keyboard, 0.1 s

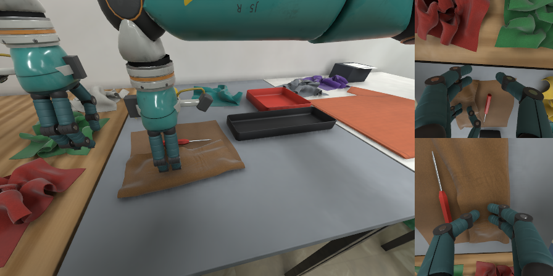R -74 216 213, 0 100 0, 19 0 -98, 14, tips 0 -16 145, 12 14 146, -12 15 146. L -235 170 237, 0 100 -1, -21 1 98, 42, tips 0 30 145, 12 -29 147, -12 -29 147. Base. Head -12 38. Camera 247, 0 61 79, 100 0 0

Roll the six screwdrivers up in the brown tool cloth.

R> d1 s3
